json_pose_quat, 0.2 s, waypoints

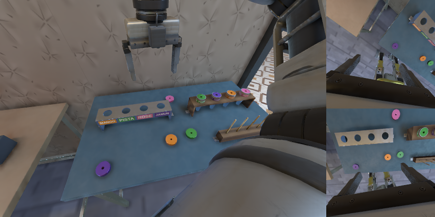R 370 -202 329, 0 0 -100, -26 -97 -1, 110. L 357 188 352, 0 0 -100, 0 -100 0, 110. Base. Head -35 46. Camera 106 -46 494, 57 -40 -72, -57 -82 0
{"right": {"position": [0.370, -0.202, 0.329], "rotation": [0.003, -0.991, 0.130, -0.002], "gripper": 0.110}, "left": {"position": [0.357, 0.188, 0.352], "rotation": [0.001, 1.000, 0.000, 0.000], "gripper": 0.110}, "base": [0.000, 0.000, 0.000], "head": [-0.612, 0.801]}

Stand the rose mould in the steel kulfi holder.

{"right": {"position": [0.359, -0.259, 0.308], "rotation": [-0.001, -0.983, 0.186, 0.000]}, "left": {"position": [0.357, 0.188, 0.351], "rotation": [0.000, 1.000, 0.000, 0.000]}}
